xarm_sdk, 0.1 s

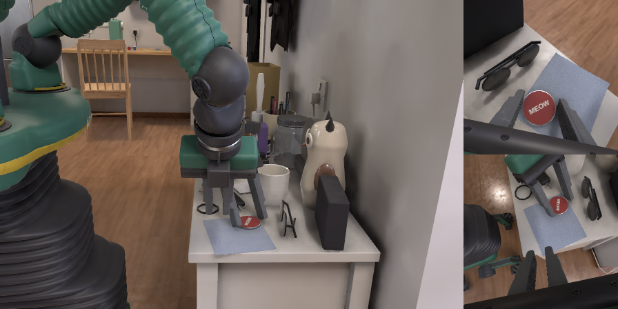R 460 -242 105, 5 46 -89, 99 -11 0, 17. L 540 -120 18, 22 -47 -85, -90 -43 0, 55. Base. Camera 392 -855 397, 14 94 -31, 99 -14 3
right.set_servo_cartesian([460.0, -242.2, 105.3, 179.9, -27.7, 83.9])
right.set_gripper_position(130)
left.set_servo_cartesian([539.8, -119.9, 17.9, -179.9, -31.3, -64.8])
left.set_gripper_position(422)
base.move(0.0, 0.0, 0.0)

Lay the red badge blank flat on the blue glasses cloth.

right.set_servo_cartesian([459.9, -242.3, 105.3, 179.9, -27.6, 83.9])
left.set_servo_cartesian([539.9, -120.0, 19.4, -179.9, -31.3, -64.9])
left.set_gripper_position(499)
